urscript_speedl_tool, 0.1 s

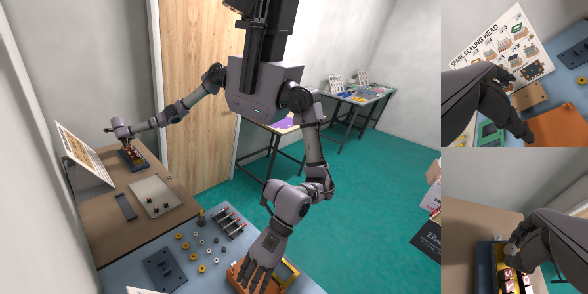R -560 735 1190, 0 100 0, -8 0 100, 22, tips 15 25 124, 22 62 125, 5 61 126, -12 43 56, -28 40 51. L 148 597 345, 0 100 0, 69 0 72, 96, tips 15 12 123, 26 -105 124, 5 -106 125, -16 -106 122, -40 -102 103. Base. Camera 795, 4 51 86, 100 -8 0

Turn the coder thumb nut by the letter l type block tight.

speedl(in_tool([0.000, 0.000, 0.000, 0.00, 0.00, 0.00]), a=5) # right
rq_move(193) # right
set_thumb([0.004, -0.015, 0.002]) # right
set_index([0.001, 0.013, 0.004]) # right
set_middle([0.000, 0.000, 0.000]) # right
set_ring([0.000, 0.000, 0.000]) # right
set_little([0.000, 0.000, 0.000]) # right
speedl(in_tool([0.000, 0.000, 0.000, 0.00, 0.00, 0.00]), a=5) # left
rq_move(0) # left
set_thumb([0.000, 0.000, 0.000]) # left
set_index([0.000, 0.000, 0.000]) # left
set_middle([0.000, 0.000, 0.000]) # left
set_ring([0.000, 0.000, 0.000]) # left
set_little([0.000, 0.000, 0.000]) # left
set_base([0.000, 0.000, 0.00])
